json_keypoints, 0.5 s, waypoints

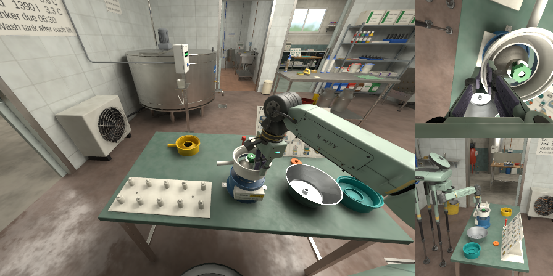R 601 -169 196, 1 0 -100, 96 26 0, 11. Base. Camera 244 5 586, 81 5 -58, 6 -100 0
{"arm": {"points": [600.1, -168.9, 316.5, 585.6, -173.2, 196.4, 615.8, -164.9, 196.5]}, "base": [0.0, 0.0, 0.000]}

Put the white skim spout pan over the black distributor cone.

{"arm": {"points": [599.9, -169.0, 265.1, 591.4, -171.5, 145.0, 610.7, -166.2, 145.2]}, "base": [0.0, 0.1, 0.000]}
